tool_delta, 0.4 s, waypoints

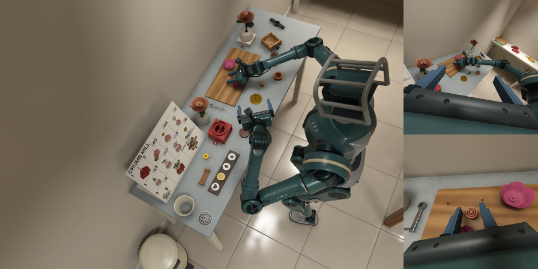R -72 1582 1132, -76 62 20, 25 -1 97, 40. L 40 1196 709, -3 37 93, 99 -12 9, 110. Base. Camera 1635, -13 89 44, 99 15 0

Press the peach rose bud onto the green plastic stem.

R500500500500500500476
